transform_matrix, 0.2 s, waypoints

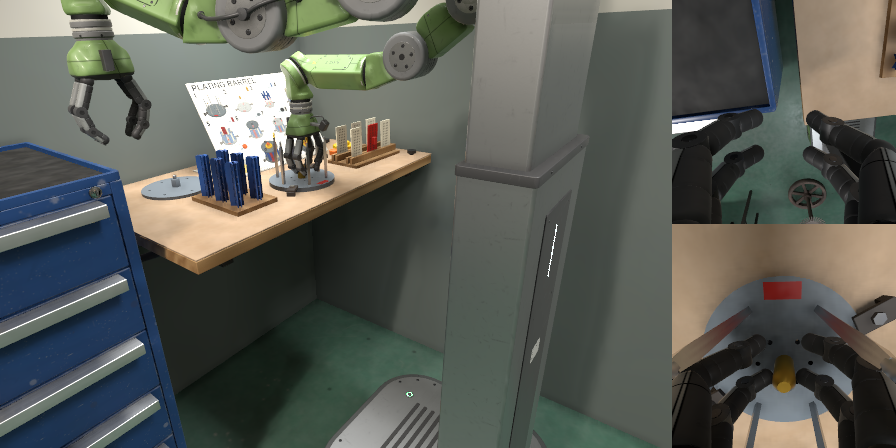R 502 -146 844, -1 0 -100, -1 100 0, 30, tips 18 -23 147, 18 23 147, -18 19 148, -18 -18 148. L 467 354 1036, 0 0 -100, -16 -99 0, 37, tips 18 27 147, 18 -26 146, -18 -26 146, -18 26 146. Base. Camera -315 698 1179, 59 -70 -40, -77 -63 -4
right matrix: -1.000 -0.006 -0.008 0.502 -0.006 1.000 -0.005 -0.146 0.008 -0.005 -1.000 0.844; gripper: 0.030; thumb: 0.018 -0.023 0.147; index: 0.018 0.023 0.147; middle: -0.018 0.019 0.148; ring: -0.018 -0.018 0.148
left matrix: 0.988 -0.157 0.002 0.467 -0.157 -0.988 0.003 0.354 0.001 -0.003 -1.000 1.036; gripper: 0.037; thumb: 0.018 0.027 0.147; index: 0.018 -0.026 0.146; middle: -0.018 -0.026 0.146; ring: -0.018 0.026 0.146
base: 0.000 0.000 0.000

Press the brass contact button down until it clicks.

right matrix: -1.000 -0.006 -0.008 0.502 -0.006 1.000 -0.004 -0.146 0.008 -0.004 -1.000 0.844; middle: -0.018 0.015 0.148; ring: -0.018 -0.014 0.147
left index: 0.018 -0.027 0.146; middle: -0.018 -0.027 0.146; ring: -0.018 0.027 0.146
